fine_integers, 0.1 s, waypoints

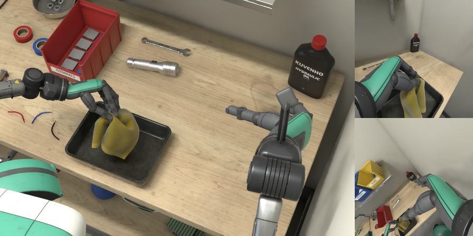R 488 72 639, -14 86 -49, 95 -2 -32, 96, tips 15 -12 123, 21 106 124, 4 106 125, -13 107 122, -28 104 102. L 280 450 197, 40 -60 -69, -91 -36 -21, 0, tips 16 -35 125, 22 -49 125, 4 -50 125, -11 -42 119, -27 -49 109. Camera 196 -371 1413, 16 52 -84, 94 -34 -3
48806,7244,63890,-16621,-13516,-6226,9600,1493,-1202,12307,2112,10563,12425,394,10632,12533,-1255,10667,12163,-2810,10437,10222,28037,44963,19685,21429,-15876,10696,0,1571,-3513,12481,2176,-4895,12525,423,-5021,12486,-1126,-4221,11924,-2729,-4896,10908

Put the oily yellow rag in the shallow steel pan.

48797,7298,63842,-16614,-13539,-6244,9600,1492,-1200,12307,2113,10562,12425,393,10631,12533,-1256,10666,12164,-2810,10436,10223,27940,45003,19696,21483,-15810,10668,0,2131,-8037,9831,1725,-2287,11113,490,-3786,11823,-1120,-4198,11910,-2759,-4892,10959
